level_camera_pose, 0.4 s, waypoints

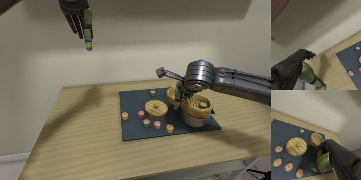R 172 376 408, -8 100 1, 31 1 95, 24, tips 15 19 124, 15 74 125, 6 43 74, -10 40 66, -22 40 59. L -150 130 435, 0 100 0, 26 0 -96, 96, tips 15 12 123, 21 -106 124, 4 -106 125, -13 -107 122, -28 -104 102. Base. Camera 518, 0 61 80, 100 0 0
R543594352492600501531501595024t500500500i500500500m500500500r500500500l500500500 L462532359500600500526500404096t500500500i500500500m500500500r500500500l500500500 B500500500

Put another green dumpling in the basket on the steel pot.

R513609348483599500508501600025 L463532359
